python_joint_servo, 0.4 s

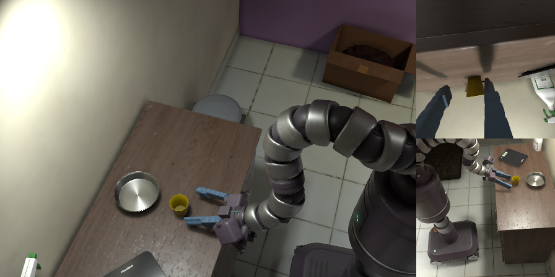R joints -30 24 24 32 -4 -27 -19, 641 115 38, 86 -3 -51, 3 100 -1, 90. Torso joints 282. Camera 405 745 1409, 15 -56 -81, -97 -22 -2
arm.servo_j([-0.517, 0.411, 0.411, 0.559, -0.077, -0.477, -0.329])
arm.gripper.move(0.090)
torso.move(0.282)

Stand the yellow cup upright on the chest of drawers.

arm.servo_j([-0.410, 0.306, 0.371, 0.598, 0.173, -0.379, -0.516])
